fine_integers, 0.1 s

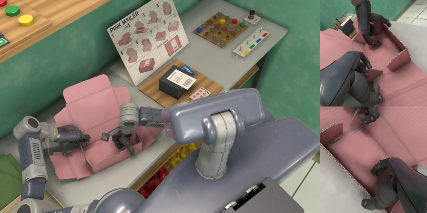R 442 17 30, -37 -4 -93, 92 13 -37, 68, tips 15 2 124, 23 84 125, 6 86 125, -10 40 65, -21 39 58. L 537 176 53, -6 -6 -100, 7 100 -6, 26, tips 16 -19 107, 16 -75 108, 6 -43 74, -10 -40 67, -22 -39 60. Base. Camera -184 289 1117, 52 -36 -78, -58 -81 -1
44202,1704,2997,-18726,-21595,4009,6788,1545,187,12379,2350,8394,12496,595,8556,12460,-954,4045,6451,-2143,3944,5833,53708,17600,5318,-1148,-30764,890,2561,1604,-1855,10669,1623,-7516,10755,638,-4316,7394,-980,-3973,6651,-2155,-3929,5979,0,0,0

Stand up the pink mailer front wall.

43747,1433,1759,-18584,-21400,4547,6750,1488,422,12397,2348,8673,12562,608,8702,12568,-955,4045,6464,-2122,3945,5839,52978,17767,4651,-1675,-30651,811,2616,1581,-1776,10625,1591,-7521,10766,630,-4334,7540,-984,-3966,6651,-2110,-3934,5898,1,13,1
